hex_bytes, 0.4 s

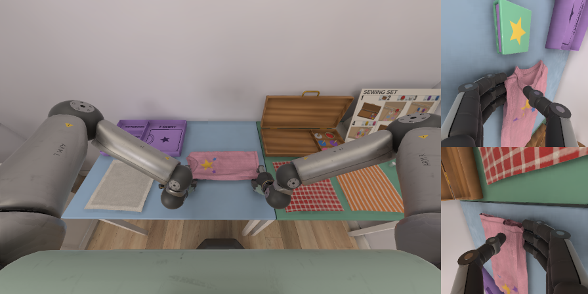R 180 634 321, 0 74 67, -1 67 -74, 29, tips 0 -24 145, 23 22 147, 0 22 146, -23 22 146. L -146 631 320, 0 74 67, 0 -67 74, 28, tips 0 24 145, 23 -22 146, 0 -22 147, -23 -22 147. Base. Head 0 52. Camera 1443, 0 79 62, 100 0 0

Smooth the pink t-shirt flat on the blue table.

7FF7F57F2800800800C628008008008008008008008008008008008007F68067F5800800800C70800800800800800800800800800800800800800800800800800
